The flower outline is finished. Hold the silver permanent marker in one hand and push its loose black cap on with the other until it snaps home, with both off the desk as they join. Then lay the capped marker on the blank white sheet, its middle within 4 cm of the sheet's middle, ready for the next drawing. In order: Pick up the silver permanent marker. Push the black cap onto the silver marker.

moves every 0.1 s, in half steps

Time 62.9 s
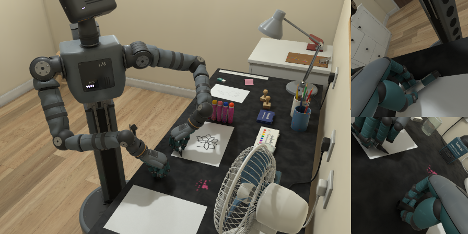C533 R478717478500600500600500506011t515531624i523557626m507558625r490542557l479538554e390679487 L500717518500600500600500505010t515466624i523440625m506441625r490460563l479462555e520645576

hold
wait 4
R497488500 L497486500
R497478497 L497472497502500501500
R494472492505506491500 L498464490505494512500
R490470487510512485500 L498460483511486525500
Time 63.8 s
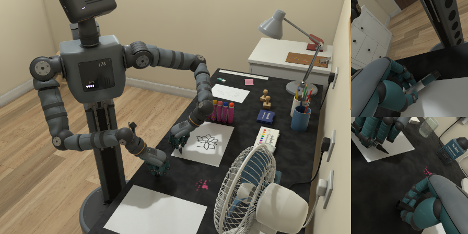C533 R478713477503600502600497504011t515531624i523557626m507558625r490542557l480538554e389678486 L500712517496600502600504507010t515466624i523440625m506441625r490460563l479462555e521644575

R488470483514514483500 L497460479511484530500
R490470481515514481500 L495458478511484530500
R489470478514516480500e473504496 L493456474513484529500
R488472477514516480500e467498486 L493454468514484530500
R486472476514514480500e466492482 L492454465514484530500
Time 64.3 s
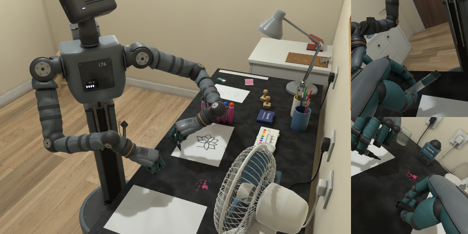C533 R476705472522597513597480488011t515531624i523557626m507558625r490542557l480538554e381680486 L498699510466593511592530525010t515466624i523440625m506441625r490460563l479462555e520652568

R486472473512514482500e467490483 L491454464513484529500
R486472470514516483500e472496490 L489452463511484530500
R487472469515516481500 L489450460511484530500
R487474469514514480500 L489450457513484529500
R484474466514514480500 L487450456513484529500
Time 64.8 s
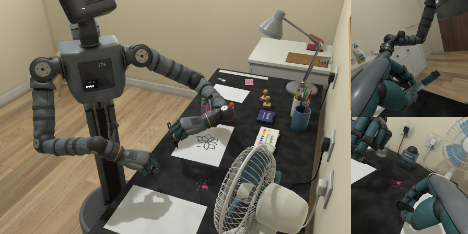C533 R473697463541589521589466471011t515531624i523557626m507558625r490542557l480538554e373679484 L495685499439578515575550543010t515466624i523440625m506441625r490460563l479462555e519657559

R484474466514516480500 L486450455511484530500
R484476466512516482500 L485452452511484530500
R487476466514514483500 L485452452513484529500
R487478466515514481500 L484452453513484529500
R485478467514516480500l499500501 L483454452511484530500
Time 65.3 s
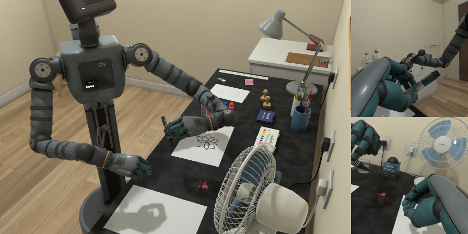C533 R470690453560576525576456453000t516544621i522551624m506551622r490542557l480538554e369680486 L490671485418555512551562560010t515466624i523440625m506441625r490460563l479462555e516661550

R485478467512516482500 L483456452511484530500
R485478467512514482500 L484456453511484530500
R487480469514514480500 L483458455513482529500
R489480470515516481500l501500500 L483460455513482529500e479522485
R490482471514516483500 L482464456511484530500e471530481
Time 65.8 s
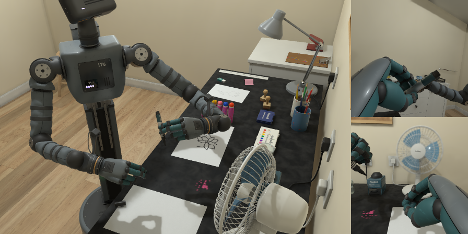C533 R468683444576561524560451436000t516544620i522551624m506551622r490542557l478538555e367682489 L486658471404528503522564574010t515466624i523440625m506441625r490460563l479462555e512665545

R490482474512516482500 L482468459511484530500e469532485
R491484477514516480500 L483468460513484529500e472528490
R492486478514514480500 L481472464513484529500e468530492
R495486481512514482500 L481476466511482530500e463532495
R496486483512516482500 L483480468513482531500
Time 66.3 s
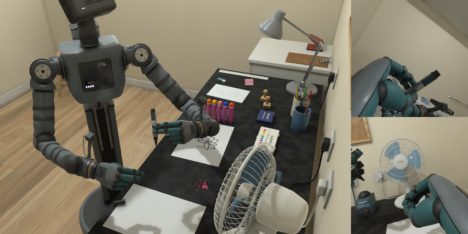C533 R466679437587545519542451424000t516544620i522551624m506551622r490542556l479538554e369684493 L481650460400503492495558582010t515466624i523440625m506441625r490460563l479462555e503674543

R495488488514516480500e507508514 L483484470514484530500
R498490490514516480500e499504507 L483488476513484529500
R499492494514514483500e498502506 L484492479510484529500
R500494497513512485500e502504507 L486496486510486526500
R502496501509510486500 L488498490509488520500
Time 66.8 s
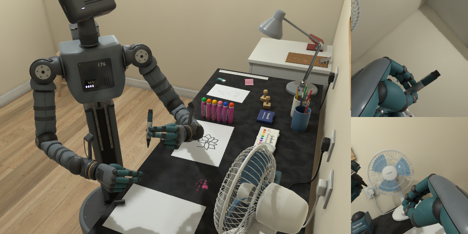C533 R467676434596525510521456412000t516544620i522551624m506551622r490542556l479538554e369686496 L477645452407475474466540585010t515466624i523440625m506441625r490460563l479462555e495681546

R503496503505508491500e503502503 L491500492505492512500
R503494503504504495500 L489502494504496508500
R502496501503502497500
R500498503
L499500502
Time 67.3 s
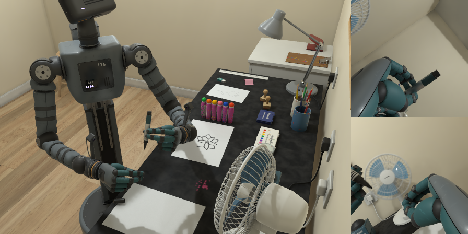C533 R468675434598520507515458410000t516544620i522551624m506551622r490542556l479538554e370686497 L476645450410469470460535585010t515466624i523440625m506441625r490460563l479462555e492682547

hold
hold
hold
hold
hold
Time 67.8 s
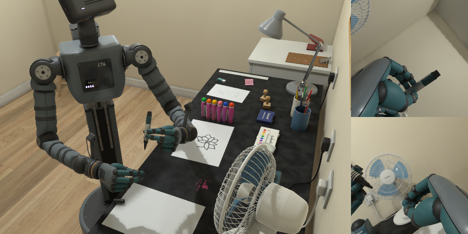C533 R468675434598520507515458410000t516544620i522551624m506551622r490542556l479538554e370686497 L476645450410469470460535585010t515466624i523440625m506441625r490460563l479462555e492682547

R498500509493498505500t499488504i501510502m500511504r500498507l500501504
R499502514488496511500t499482504i502515502m500516504
R501502521483496517500t499477503i501515501m500517502l500501504
R501504527477494522500t500483501i501516500m500515500
R499506530475492524500i500510500m500509500r500500502
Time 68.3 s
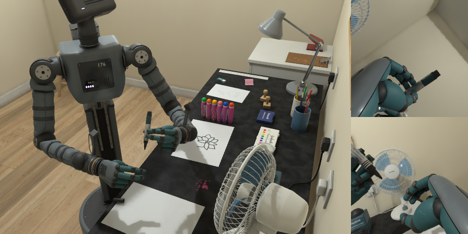C533 R468676437595531507522451416025t515526624i524566625m506567625r490540563l478539559e367686496 L476645450410469470460535585010t515466624i523440625m506441625r490460563l479462555e492682547

R500506531475492524500i500506500r500500502
R501506530475494524500r500500502
R501506530477494522500
R501506530475494524500r500500501
R501506530475492524500
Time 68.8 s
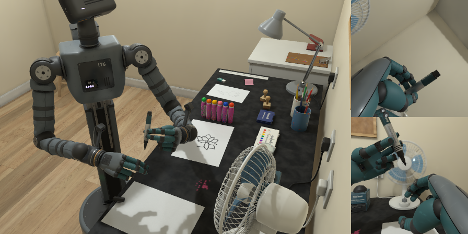C533 R468679445583556502542439432039t515520624i524574625m506574625r490540566l478539559e367686498 L476645450410469470460535585010t515466624i523440625m506441625r490460563l479462555e492682547

R502506533475492524500
R500506531475494524500
R501506530478494523500
R503508531477492525500
R503508531475492524500
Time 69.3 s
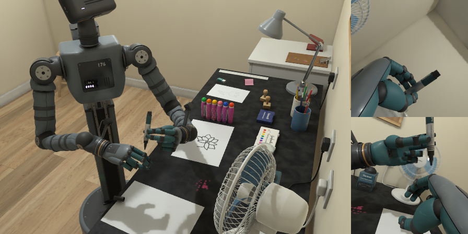C533 R469682453568573492561438450039t515520624i524574625m506574625r490540566l478539559e368687499 L476645450410469470460535585010t515466624i523440625m506441625r490460563l479462555e493682547

R501508530475494524500
R502508533475494524500
R502508533477492522500
R501508527479494519500
R501506521480494518500
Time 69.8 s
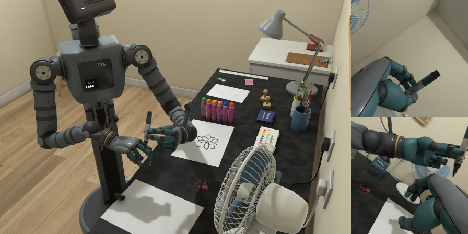C533 R469685461551583477576444468039t515520624i524574625m506574625r490540566l478539559e370687500 L476645450410469470460535585010t515466624i523440625m506441625r490460563l479462555e492682547

R500504518486496514500
R500502513492498509500e500494487
R498502509496498505500
hold
hold
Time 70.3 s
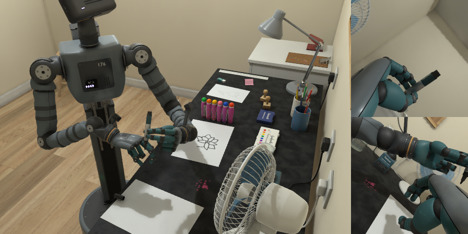C533 R469686463545585472581448474039t515520624i524574625m506574625r490540566l478539559e370687499 L476645450410469470460535585010t515466624i523440625m506441625r490460563l479462555e492682547

hold
hold
R499500502
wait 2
R486500501504508498500
R470500501505516497500
R457500501509522495500
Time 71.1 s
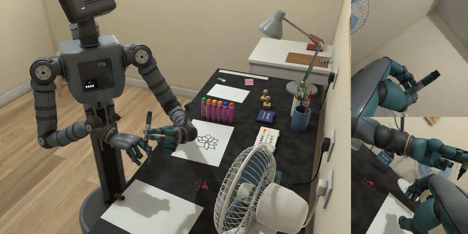C533 R467686464545585472579448468039t515520624i524574625m506574625r490540566l478539559e369688502 L476646450410469470460535585010t515466624i523440625m506441625r490460563l479462555e492682547

R449502499514530493500
R446502500512532492500e478510549
R450504501512532492500e479506542
R456508497514534493500e487504544
R460510495514534493500e489500535
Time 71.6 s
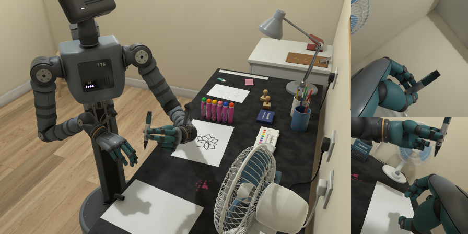C533 R453688463542585469561448440039t515520624i524574625m506574625r490540566l478539559e363690516 L476645450410469470460535585010t515466624i523440625m506441625r490460563l479462555e493682547

R464510496514532493500e487498523
R467512496514532493500e494500523
R467514496514532493500e499502523
R470514496514532493500e497500513
R474512497512534492500e499500504
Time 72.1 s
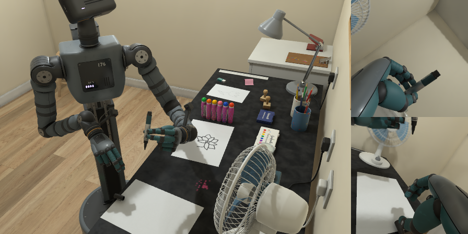C533 R444691462539586468535454418039t515520624i524574625m506574625r490540566l478539559e361690523 L476645450410469470460535585010t515466624i523440625m506441625r490460563l479462555e492682547

R474514497514534493500e500500497
R476514498514532493500e504502493
R478512498514532493500e511502499
R480512496514532493500e515502497
R484514497514532493500e516502487
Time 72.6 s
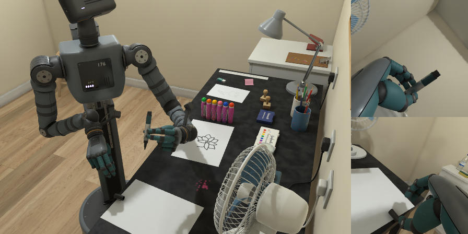C533 R438695461535588467506463407039t515520624i524574625m506574625r490540566l478539559e362690522 L476645450410469470460535585010t515466624i523440625m506441625r490460563l479462555e492682547

R487518497514532493500e516502477
R489518494514532493500e520502472
R494520492514532493500e526502472
R498522493514532493500e532502483
R502520494511528493500e537502499
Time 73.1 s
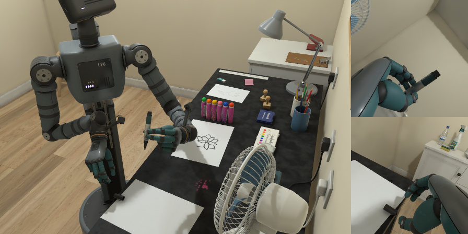C533 R435701459531590468471477407039t515520624i524574625m506574625r490540566l478539559e368691517 L476645450410469470460535585010t515466624i523440625m506441625r490460563l479462555e492682547

R502518494511524493500e535502508 L497498503
R501514496509518495500
R501510498505514497500
hold
hold
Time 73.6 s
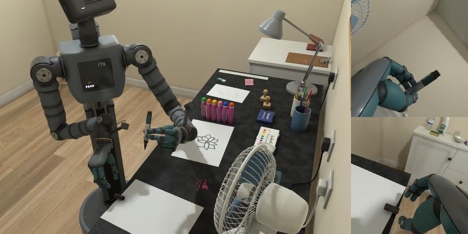C533 R436704457530590469456485412039t515520624i524574625m506574625r490540566l478539559e375691519 L476645450410469470460535585010t515466624i523440625m506441625r490460563l479462555e492682547

hold
R508504491505500507500t500501500m500499500
R520508482513498513500t501507499i500497499m500496499r500500499
R523512478517498517500t500502500i500498500m500498500r500500501e548490454
R522516479520500519500t500505500i500497500m500497500r500500499e544484440
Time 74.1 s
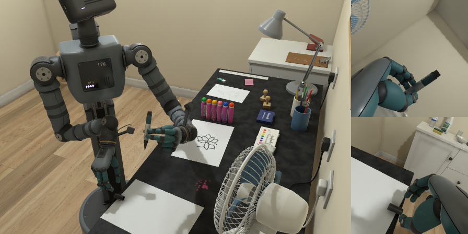C533 R440706454522595477457488410032t516524624i524572625m506571625r490540566l478539559e382690513 L476645450410469470460535585010t515466624i523440625m506441625r490460563l479462555e492682547

R517518483521498522500t501513497i499493499m500494498r500501498l500500498e541482441
R513518487521498522500t500502500i500499500m500499500r500501500l501500500e536480447
R509520492522500521500t500496501i500502501m500502501r500500501e532478451
R504522495520498519500t499491502l500500502e527478458
R501522498513498513500l500500501e513486472
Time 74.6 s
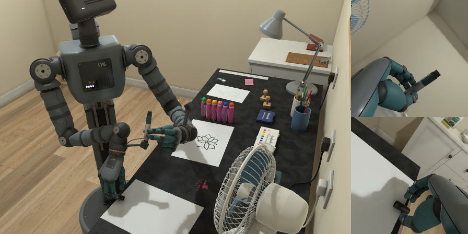C533 R443713452502600497460499408031t515524624i523571626m506571625r490540566l479539559e391684499 L476645450410469470460535585010t515466624i523440625m506441625r490460563l479462555e492682547

R500520500506500505500e501492486
R497516500e496496489
R497512500e493498489
R497508500e495498491
R497506500e495498491
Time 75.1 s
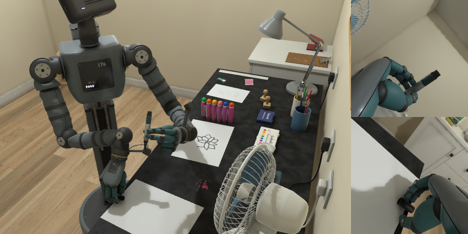C533 R443717451500600500460500408034t515522624i523571626m506571626r490540566l479539560e390683496 L476645450410469470460535585010t515466624i523440625m506441625r490460563l479462555e492682547

Re498498493
hold
Ri501500500
hold
R497502503500502500500
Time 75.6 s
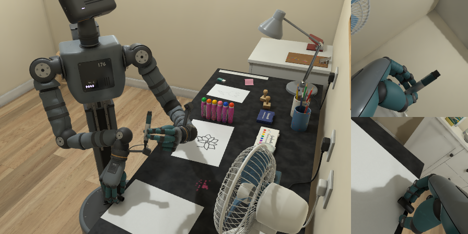C533 R443717451500600500460500408034t515522624i524571626m506571626r490540566l479539560e390683495 L476645450410469470460535585010t515466624i523440625m506441625r490460563l479462555e493682547

R499500502500514500500e511492493
R497498500500526500500e520486485
R497496497500530500500e524484483
R498496496500528500500
R498498499501518498500i499500500
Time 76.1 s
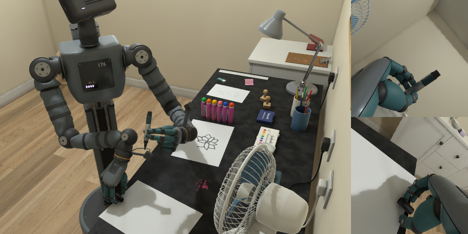C533 R443717451500600500441500419034t515522624i524571626m506571626r490540566l479539560e395680492 L476645450410469470460535585010t515466624i523440625m506441625r490460563l479462555e492682547

hold
hold
hold
Rt500505500i500494500m500494500
R498500499
Rt500505500i500494500m500494500
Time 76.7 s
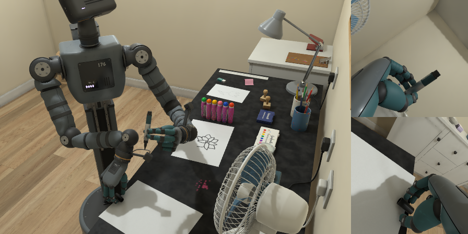C533 R443717450500600500439500421026t515525624i523567626m506567626r490540566l479539560e395680493 L476645450410469470460535585010t515466624i523440625m506441625r490460563l479462555e492682547

R497498500t500505500i500494500m500494500
Rt500504500i500494500m500494500
Rt500504500i500494500m500494500
Rt500504500i500494500m500494500
Rt500501499i500498499m500499499
